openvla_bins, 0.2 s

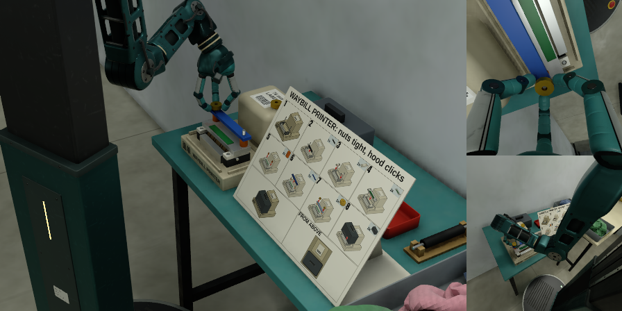R -44 -134 1759, 0 83 56, -90 -24 36, 31, tips 0 -24 152, 21 12 152, -20 12 152. Base. Camera 994, 0 -83 -55

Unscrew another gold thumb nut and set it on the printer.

128 128 128 128 167 152 20 128 128 128 128 128 128 128 128 128 128 128 128
